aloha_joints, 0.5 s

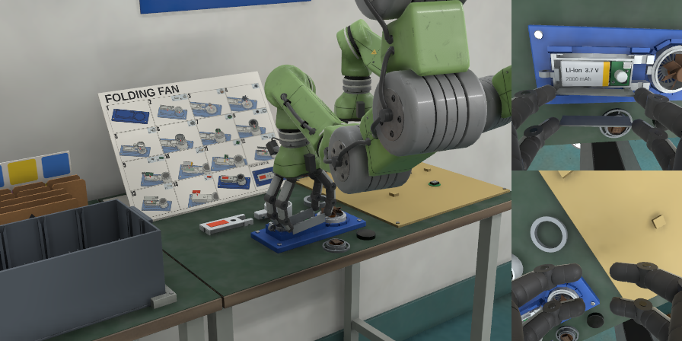R joints 4 -20 67 66 119 149 -113, 468 -225 895, 0 0 -100, -68 -74 0, 23, tips 18 -20 131, 18 19 131, -18 20 131, -18 -19 130. L joints -26 -18 61 62 139 130 -121, 429 -5 840, -2 -10 -99, -21 -97 11, 75, tips 18 44 146, 18 -48 146, -18 -46 146, -18 46 146. Torso joints 718. Base. Camera -369 913 1327, 68 -67 -31, -71 -70 -3
[-0.462, -0.307, 1.066, 1.073, 2.426, 2.270, -2.118, 0.60, 0.018, 0.044, 0.146, 0.018, -0.048, 0.146, -0.018, -0.046, 0.146, -0.018, 0.046, 0.146, 0.071, -0.342, 1.173, 1.149, 2.079, 2.602, -1.966, 0.18, 0.018, -0.020, 0.131, 0.018, 0.019, 0.131, -0.018, 0.020, 0.131, -0.018, -0.019, 0.130, 0.718, 0.000, 0.000, 0.000]

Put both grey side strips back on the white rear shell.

[-0.512, -0.276, 1.062, 1.024, 2.341, 2.284, -2.085, 0.48, 0.018, 0.039, 0.146, 0.018, -0.043, 0.146, -0.018, -0.042, 0.146, -0.018, 0.043, 0.146, 0.071, -0.342, 1.172, 1.149, 2.078, 2.602, -1.965, 0.18, 0.018, -0.020, 0.131, 0.018, 0.020, 0.130, -0.018, 0.020, 0.130, -0.018, -0.019, 0.130, 0.718, 0.000, 0.000, 0.000]
